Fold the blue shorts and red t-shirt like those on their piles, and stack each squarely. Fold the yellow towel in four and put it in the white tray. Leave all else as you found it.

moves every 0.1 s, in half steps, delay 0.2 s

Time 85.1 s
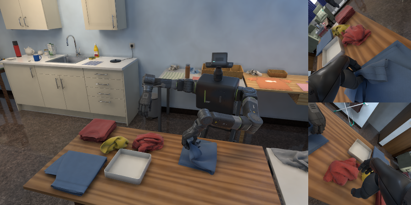C525 R488656553503600509470509405060t515509625i521584625m504584626r488585622l472587609e487633645 L550687501520598494593479470004t516457621i521438625m504438624r487441621l472439609e637652508

L470540509
L481530509
L492514506
hold
hold
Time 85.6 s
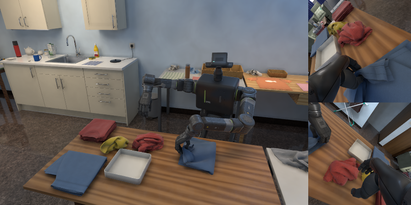C525 R488656553503600509470509405060t515509625i521584625m504584626r488585622l472587609e487633645 L543696503520598494593479470004t517457621i521438625m504438624r487441621l472439609e630656511

Lm500503499
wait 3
L504498499
hold
hold
L502496501
hold
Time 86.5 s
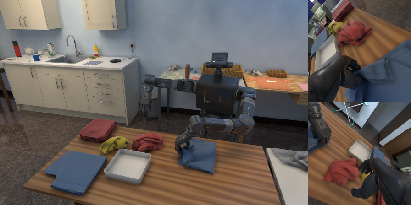C525 R488656553503600508470509405060t515509625i521584625m504584626r488585622l472587609e487633645 L543696503520598494593479470004t517457621i521438625m504438624r487441621l472439609e630656511

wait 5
L504502501502500507500
L504504501505500512500
L506508500505500516500t500491497i500508498
L504506499505500516500t500492497m501502500e527516494
L506504500504500514500t500497499i500506498r500499500l500499500
L506498500503500509500t499506502i500501500m500499501r500496500l500496500
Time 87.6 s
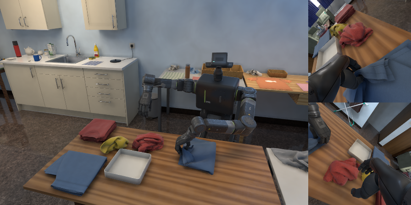C525 R488656553503600508470509405060t515509625i521584625m504584626r488585622l472587609e487633645 L543698503512599496594488469004t516457621i521438625m504438624r487441621l472439609e635660510

L506498500503500509500t498514503i500496500m500497501r500493500l500493500
L504496499503500509500i500497501m500498501r500495500l501495500
L506498500501500509500t499515501i500492500m500494500r500493500l501493500
L506498500502500507500t500505500i500499500m500499500r500499500l500499500
L507498498502500507500t500507500i500495500m500494500r500494500l500494500
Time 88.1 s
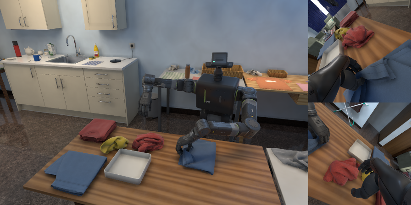C525 R488656553503600508470509405060t515509625i521584625m504584626r488585622l472587609e487633645 L544698503503600499595497469019t515469624i521435626m504436626r487435621l472433609e639662509

L506496500503500509500t500501500i500499500m500498500r500498500l500498500
L506496500503500509500t500506500i500493500m500493500r500493500l500492500
L506496500504500508500t500501500i500498500m500498500r500498500l500498500
L506496500502500507500t500507500i500493500m500494500r500494500l500494500
L506496500502500507500i500495500m500495500r500495500l500495500
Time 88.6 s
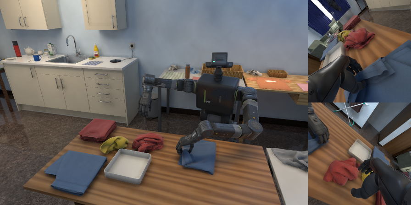C525 R488656553503600508470509405060t515509625i521584625m504584626r488585622l472587609e487633645 L544698502496600501595504469034t515477624i521429625m504429625r487428621l472426609e643665509

hold
L504498499501500503500
L502500501
hold
hold
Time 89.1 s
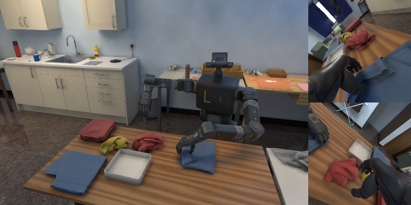C525 R488656553503600508470509405060t515509625i521584625m504584626r488585622l472587609e487633645 L545698502492600503595508469045t515483624i521423625m504423626r487423621l472420609e645666509

hold
L511496499502500507500
L518492495504500514500
L530492493506500521500
L532490491509500526500
L530498493509500526500
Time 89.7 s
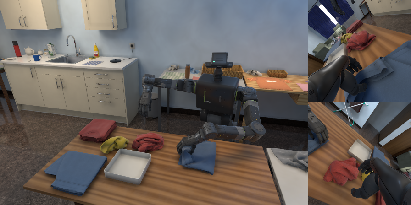C525 R488656553503600508470509405060t515509625i521584625m504584626r488585622l472587609e487633645 L547697502486599505594515469045t515483624i521423625m504423626r487422621l472420609e650669508

L521504494507500523500
L509510499506500521500
L499512502505498516500
L488508505
L478502510501500503500
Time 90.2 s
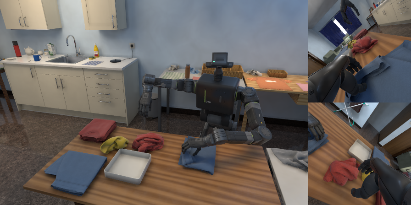C525 R488656553503600508470509405060t515509625i521584625m504584626r488585622l472587609e487633645 L550698501467594511589535471045t515483624i521423625m504423626r487422621l472420609e659678511

L472498510
L472498510
L474498511
L474498511
L474498511
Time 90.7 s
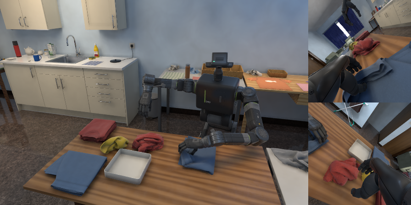C525 R488656553503600508469509405060t515509625i521584625m504584626r488585622l472587609e487633645 L544699502465593511588537472045t515483624i521423625m504423626r487422621l472420609e653678512

L472498510
L474498511t501500500
L474498511e474490502
L474498511
L474498511
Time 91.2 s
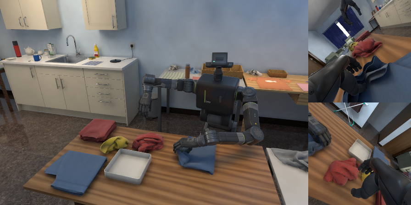C525 R488656553503600508470509405060t515509625i521584625m504584626r488585622l472587609e487633645 L537699505465593512588537472046t515484624i521423625m504423626r487422621l472420609e646677513

L478498510
L486496506
L492496504
hold
hold
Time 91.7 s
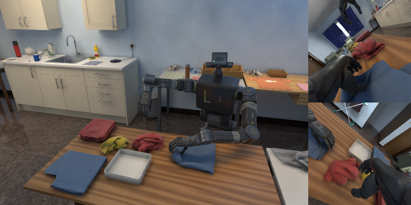C525 R488656553503600509470509405060t515509625i521584625m504584626r488585622l472587609e487633645 L531699507465593511588537472046t515484624i521423625m504423626r487422621l472420609e642676514

hold
hold
hold
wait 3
R506498495497504501500t500499500i500501500m500501500r500501500l501501500 L509482492499498496500t500502500i500499500m500498500r500498500l500499500
R512502487497508501500t500498500i500503500m500503500r500502500 L517464485497494491500t500503500i500497500m500497500r500497500l500497500
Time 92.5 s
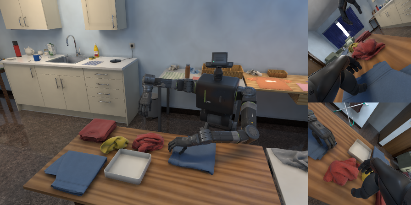C525 R488656553503600508470509405060t515509625i521584625m504584626r488585622l472587609e487633645 L531699507465593511588537472046t515484624i521423625m504423626r487422621l472420609e641676514

R526506479496512501500l501501500 L529446476494488486500t500505500i500495500m500495500r500495500l500495500
R538510474495514503500t500497500i500503500m500503500r500502500l500503500 L536444472495484482500t500502500i500498500m500498500r500498500l500498500
R553514471495518503500r500502500 L542452467497486484500t500504500i500496500m500496500r500496500l500497500
R568518471497518503500t500497500i500502500m500502500r500503500l500503499 L546468466499490489500t500502500i500498500m500498500r500498500
R581522471497520503500i500502500 L551484466500492494500t500504500i500496500m500496500r500496500l500496500
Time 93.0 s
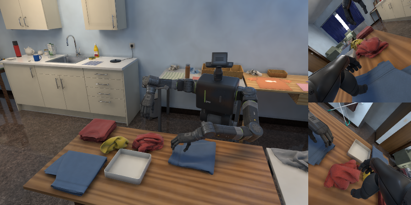C525 R494658547502600505460505409066t515506625i521587625m504588626r487588622l473590609e487633641 L538689501475597505594526479054t515488624i521419626m504419626r487418621l472416609e645667509

R587522471497518503500t500497500i500503500m500502500r500503500l500503499 L550490468499492496500t500502500i500498500m500498500r500498500l500498500
R593524471497518501500t500498500i500502500m500502500 L550494468500492494500t500504500i500497500m500497500r500496500l500497500
R593524471497518501500t500498500i500502500m500503500r500502500l499503499e512490424 L550496468500492494500t500502500r500498500e537488489
R591524470497520501500 L550496468500492494500t500504500i500496500m500496500r500496500l501498500e538488491
R591522472497520501500t500498500i500502500m500502500r500502500l500503499 L552496468499492496500t500502500i500498500m500498500r500498500
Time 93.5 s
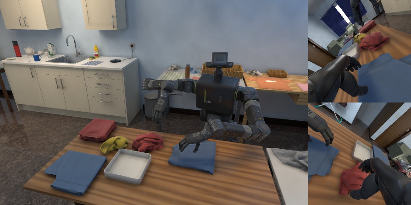C525 R515665540501600502445502416072t515503625i521590626m504590626r487591622l473592608e488632626 L550687492480598504597520486063t515492624i521414626m504414626r487413621l472411609e654665506

R593522473499518502500t500498500l500502499 L552494468499490496500t500504500i500496500m500496500r500497500l500497499
R591524472499518502500t500497500i500503500m500502500r500503500l500502499 L552496468500490494500i500498500m500498500
R591526470497518501500i500502500r500502500 L550496468500492494500t500504500i500496500m500496500r500497500l499495498
R591526472497520501500t500498500i500502500m500503500r500502500l500502499e554496404 L550496468500492494500
R591524472497520501500e559472412 L550496468500492494500t500503500i500497500m500497500r500496500l500497499
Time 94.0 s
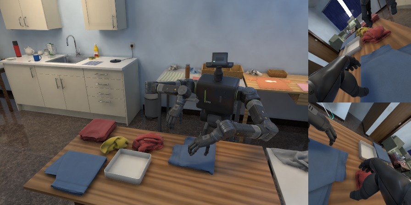C525 R538671532499600501432500426079t515500625i521594626m504593626r487594622l472595607e496631603 L562686483484599502599516494072t515496624i521410626m504410626r487410621l472408608e663663505

R591522472497518503500t500498500i500502500m500503500r500502500l500502499e573452414 L550494468500492494500t500503500i500498500m500498500
R591524472497518503500l500501500e580448420 L550496468500492494500t500503500i500497500m500497500r500496500l500495498
R591524472497518501500t500497500i500503500m500502500r500503500l500501500e587462423 L548496467497490495500t500503500
R590524474497518501500t500498500l500501500e589488425 L550496470498490493500t500503500i500497500m500497500r500497500l500497499
R588524473497518501500t500498500i500502500m500502500r500503500l500502499e593494431 L548494469500492494500t500503500i500497500m500497500
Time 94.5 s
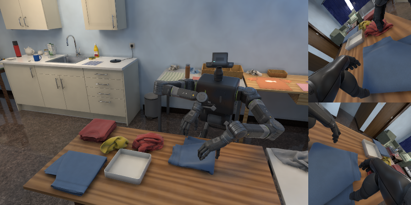C525 R560678524497600499421497439085t515497625i521596626m504597626r487597622l472597606e514622581 L575686475489599501599511501081t515501624i521405626m504405626r487404621l472404607e671661505

R588526473497520501500e600492437 L548494469500492494500t500503500i500497500m500497500r500497500l500497499
R586522473497518501500t500499500i500501500m500502500e597506445 L545494470499492496500i499497500m500497500
R574518479497514501500e579524456 L539496477499494496500t500502500r500498500l500497499
R552514487498510499500e555522471 L528496484499496496500t500501500
R525508493498506499500e530516484 L515498492
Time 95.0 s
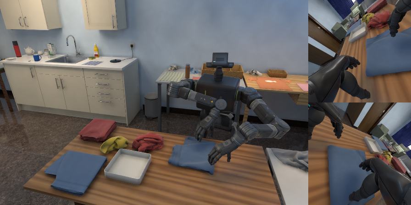C525 R582684517495600498413495452089t515495624i521599626m504599626r487600622l472598606e537623566 L587685467494600500599506508089t515505624i521401626m504401626r487401622l472401605e677659505

Re514502494
hold
R499496504
hold
hold
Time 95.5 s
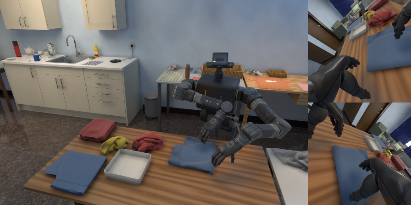C525 R585685516495600497411495454090t515495624i521599626m504599626r487600622l472598606e541624564 L589685465495600500599505509090t515506624i521400626m504401626r487401622l473402606e678659505

L499498502500498500500
L497498503
R497498501
L496498505
hold
R499498504
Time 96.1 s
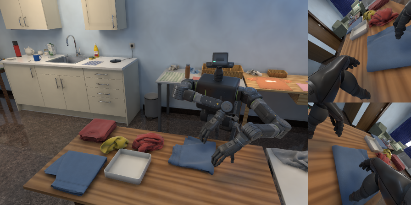C525 R585685516495600497411495454090t515495624i521599626m504599626r487600622l472598606e541624565 L589685465495600500599505510090t515506624i521400626m504401626r487401622l473402606e678659505

hold
B499503496
B497512486
B494524470
B491537455
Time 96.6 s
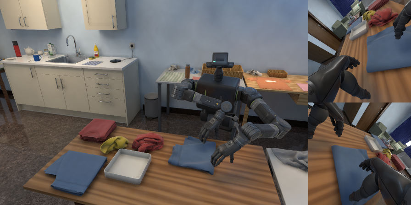C525 R584685516496600497411495455090t515495624i521599626m504599626r487600622l472598606e542624565 L587685466495600500600505508090t515506624i521400626m504401626r487401622l473402606e678659504

B488547443
B487554435
B487556432
B487557432
B488552436
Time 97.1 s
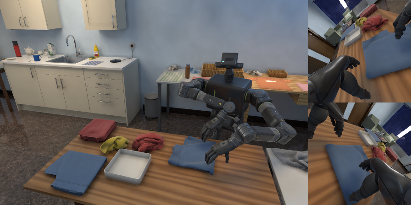C525 R587685518495600498403494475090t515495624i521599626m504599626r487600622l472598606e555624575 L580685468495600501599505487090t515506624i521400626m504401626r487401622l473402606e676659487

B489545445
B491534458
B494522473
B498510488
hold
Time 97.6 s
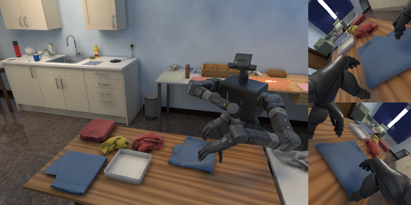C525 R590685519495600500400494492090t515495624i521599626m504599626r487600622l472598606e568624582 L573685471495600502595505470090t515506624i521400626m504401626r487401622l473402606e670659473

hold
hold
hold
hold
hold
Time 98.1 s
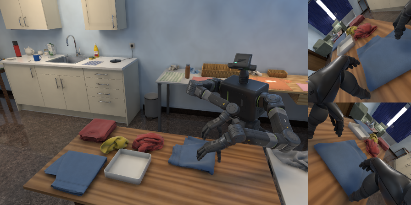C525 R589685519495600499400495493090t515495624i521599626m504599626r487600622l472598606e568624581 L573685472495600502595505469090t515506624i521400626m504401626r487401622l473402606e671659472

hold
hold
hold
hold
R501508504m500499500 L503508505t500499500i500501500l500499500
R502520507499500502500t500502500i500498500m500498500r500498500l499500500e497528495 L502518507499500502500t500498500i500502500m500502500r500502500l499500500
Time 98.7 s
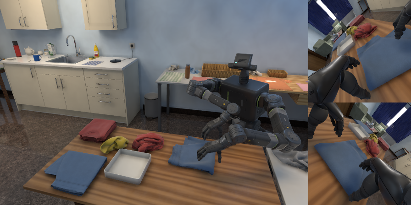C525 R589685519495600499400495493090t515495624i521599626m504599626r487600622l472598606e568624581 L573685472495600502595505469090t515506624i521400626m504401626r487401622l473402606e671659472

R503534511499500504500t500505501m500499500l499500500e493548496 L503534511501500504500t500496501i500501500m500501500
R504544514499500504500t500501500m500499500r500499500l500499500e493558496 L505542512t500490502i500503501m500502500r500503500l500502501
R503548516501500504500t500504501i500498501m500499500r500498500e495552496 L506548514501500504500t500499500i500501500m500499500
R504548514501500504500t500511501i500494501m500497500e497550497 L505546512501500504500t500496500i500502500m500501500
R503540511499500504500t500499500i499500500m500500499e499544497 L503538511501500504500t500504499i500499499m500502500
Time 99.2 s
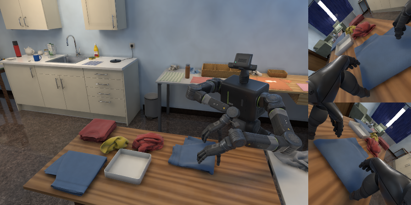C525 R590694521492600499401492493085t515498625i521597626m504598626r487598622l473594607e567634581 L573694474493600502595508469081t515499626i521403626m504402626r487403621l472403606e674663473

R504530508t500507501i500496500m500498500e501538498 L502528507501500503500t500501500m500501500
R503520505t500495499i500502499e500532500 L503520505t500493501i500504501m500503500
R501516503t500503500i500499500m500497500e500530500 L501516503t500499500i500501500m500501500r500503500l500502501
R499514502t501511500i500495501m500495500 L501516503t500493501i500504501m500502500r500505500l500503501
R499516504t500496499i500501500m500501500 L499516504t500489500i500506501m500503500l500503501
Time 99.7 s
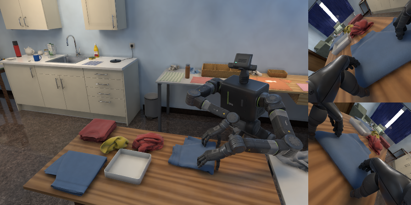C525 R590702522490600499401490493078t515502626i521594626m504595625r487596622l473593608e566643581 L574702475491600503595510470076t515497626i521406626m504405626r487404621l472404607e676667473

R499512502m500502500 L499510502t501487500i500507501m500504500l500502501
R501508503i500505499 L501506503t500492500i500505500
R501506503i500503499 L501506503t500514498i501495498m500497500r500496500l500497499
Rt500496499 Lt500518498i501493498
Rt500495499i500502499 Lt500521497i501493498
